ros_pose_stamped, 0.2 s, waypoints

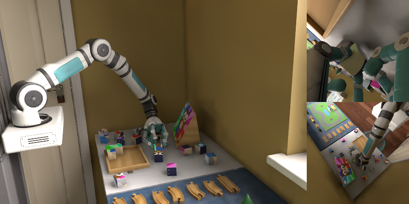R 593 71 46, -4 -72 -70, 100 -8 3, 37, tips 0 -31 146, 26 -8 108, 13 20 147, -13 20 147, -25 -8 108. Base. Camera 258 -1185 631, 24 93 -27, 96 -26 -6
pose: {position: {x: 0.5926, y: 0.0710, z: 0.0465}, orientation: {x: 0.682, y: 0.619, z: -0.277, w: 0.275}}
gripper: {position: 0.0365}
thumb: {thumb_x: 0.0000, thumb_y: -0.0313, thumb_z: 0.1462}
index: {index_x: 0.0259, index_y: -0.0082, index_z: 0.1083}
middle: {middle_x: 0.0135, middle_y: 0.0195, middle_z: 0.1469}
ring: {ring_x: -0.0134, ring_y: 0.0197, ring_z: 0.1474}
little: {little_x: -0.0254, little_y: -0.0082, little_z: 0.1083}
base: {forward: 0.0000, left: 0.0000, turn_left: 0.000}

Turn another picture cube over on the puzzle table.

pose: {position: {x: 0.5898, y: 0.0694, z: 0.0403}, orientation: {x: 0.676, y: 0.618, z: -0.286, w: 0.282}}
gripper: {position: 0.0216}
thumb: {thumb_x: 0.0000, thumb_y: -0.0184, thumb_z: 0.1405}
index: {index_x: 0.0260, index_y: -0.0082, index_z: 0.1083}
middle: {middle_x: 0.0134, middle_y: 0.0099, middle_z: 0.1435}
ring: {ring_x: -0.0134, ring_y: 0.0100, ring_z: 0.1440}
little: {little_x: -0.0255, little_y: -0.0082, little_z: 0.1082}
base: {forward: -0.0001, left: -0.0002, turn_left: 0.000}
